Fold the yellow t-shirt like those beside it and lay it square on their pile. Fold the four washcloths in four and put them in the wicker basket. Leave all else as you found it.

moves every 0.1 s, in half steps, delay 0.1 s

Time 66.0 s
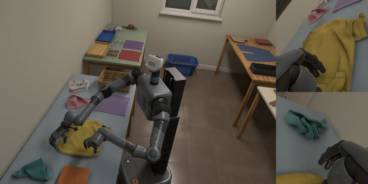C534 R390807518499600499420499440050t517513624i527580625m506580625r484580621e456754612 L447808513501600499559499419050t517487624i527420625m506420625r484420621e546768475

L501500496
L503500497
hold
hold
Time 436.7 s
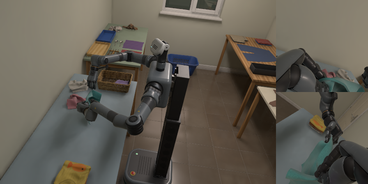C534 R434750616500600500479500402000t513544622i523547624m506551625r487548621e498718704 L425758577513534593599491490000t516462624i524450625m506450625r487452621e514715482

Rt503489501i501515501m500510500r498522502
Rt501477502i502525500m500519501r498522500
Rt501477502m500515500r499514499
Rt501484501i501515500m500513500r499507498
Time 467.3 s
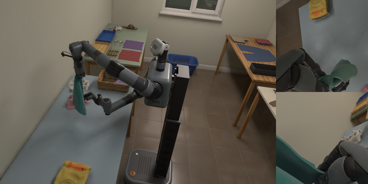C534 R410772611403517483483499598000t516537625i524550625m506551626r487548621e526775650 L410713598490584554463447576000t517462624i524449625m506451625r487452621e479662541

hold
hold
hold
hold
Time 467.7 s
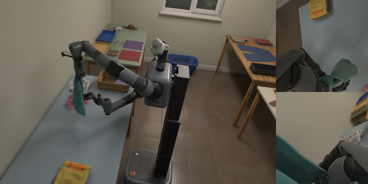C534 R410772611403517483483499598000t516537625i524551625m506551626r487548621e526775650 L410713598490584554463447576000t517462624i524449625m506451625r487452621e479662541

hold
hold
hold
hold
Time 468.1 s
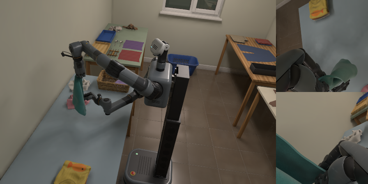C534 R410772611403517483483499598000t516537625i524551625m506551626r487548621e526775650 L410713598490584554463447576000t517462624i524449625m506451625r487452621e479662541

hold
hold
hold
hold
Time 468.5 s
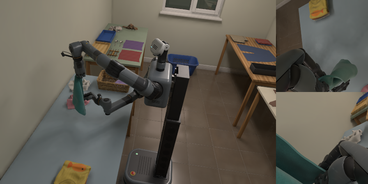C534 R410772611403517483483499598000t516537625i524551625m506551626r487548621e526775650 L410713598490584554463447576000t517462624i524449625m506451625r487452621e479662541

hold
hold
hold
R506496503503498497500 L501498499
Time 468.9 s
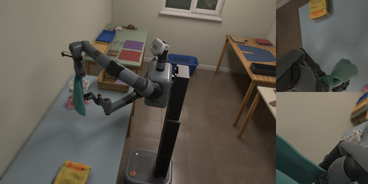C534 R410772611403517483483499598000t516537625i524551625m506551626r487548621e526775650 L410713598490584554463447576000t517462624i524449625m506451625r487452621e479662541

R510492504505494494500e505504518 L500496497500502500500
R513490504507492493500e504504528 L500496494500504500500
R514490505508492491500e504504528 L500496494500504503500
R517490505511490488500e511506527 L498496493500506503500
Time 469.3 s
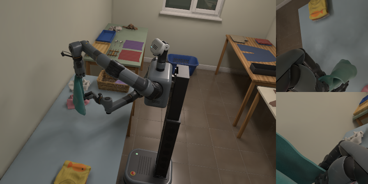C534 R412771611405522480479496598000t516537625i524551625m506551626r487548621e528776655 L410712597491584554465447577000t517462624i524449625m506451625r487452621e479662540

R520488505512488487500 L498496490501506501500
R521486504512486487500 L498496487501506501500
R523484505512486487500 L500498486500508503500
R524482504515486487500 L500498483499508501500
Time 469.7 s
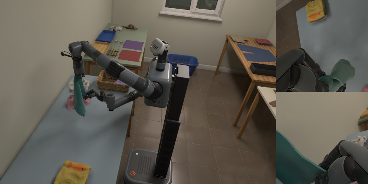C534 R417769612409533474469490594000t516538625i524551625m506551626r487548621e531777660 L410711595492583555470446578000t517462624i524449625m506451625r487452621e480661538

R526482505517486485500e505500532 L499498480500508500500
R527478504515484484500e494494544 L499500477501508501500
R530476503515484484500e489492547 L501504473500508503500
R533476501516484483500e494494536 L503504467500508503500
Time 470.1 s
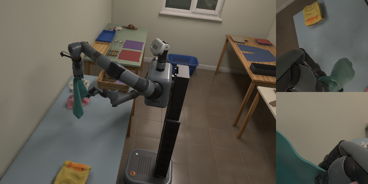C534 R423765613417546468457483589000t516538625i524551625m506551626r487548621e531777668 L410711591495583555475446580000t517462624i524449625m506451625r487452621e481662534

R534476499518482481500 L505504463501508501500
R534474499518482481500 L507506457501510501500
R531476499519482482500 L509510456500510503500e519498463
R525478496519482482500 L509514456500510503500e519498463
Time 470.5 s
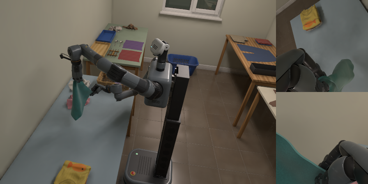C534 R430760613428561466444478580000t516538625i524551625m506551626r487548621e531776672 L411713582498583556482445581000t517461624i524449625m506451625r487452621e484662526

R523480497519482480500 L510516457501510501500e519502460
R521482495519482480500 L511524453501510501500
R518484492519480480500 L513530452500508503500
R513484493518480481500 L514532450500508503500
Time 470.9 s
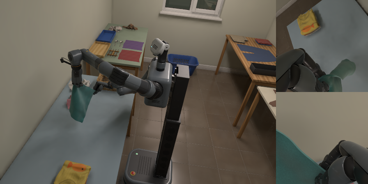C534 R436757612442575467430476568000t516538625i524551625m506551626r487548621e527774673 L413717573500583556489444582000t517461624i524449625m506451625r487452621e488663517

R508484491518482481500 L514534453500510503500
R501484493518482481500 L516536454500510503500
R498484493518482481500e456478497 L516538457501510501500
R497484492518482481500e449470504 L516538457501510501500
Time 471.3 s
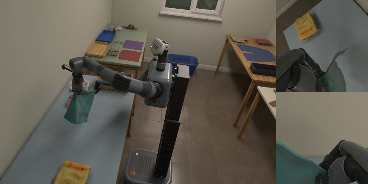C534 R437754611458586471419479554000t516538624i524551625m506551626r487548621e520771672 L417725563502583556496444583000t517461624i524449625m506451625r487452621e492666508

R495486490519482482500e452470501 L514540459500510503500
R495486490516482483500 L516540463500508503500
R495488490516484483500 L516538468501508501500
R497488492516484483500e460468498 L516536474501508501500
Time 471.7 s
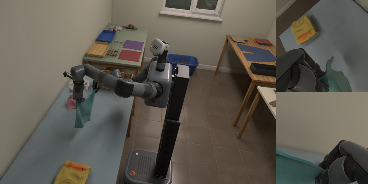C534 R437752609473594478410484540000t516538624i524551625m506551626r487548621e511765670 L420734554505582557502443582000t517461624i524449625m506451625r487452621e497670501

R496488493515484484500e456460511 L516536477499508501500
R494490495514486485500e463464507 L512532481500508503500
R494490495512486487500 L512528484501508501500
R496492493512488487500 L512526487501506501500
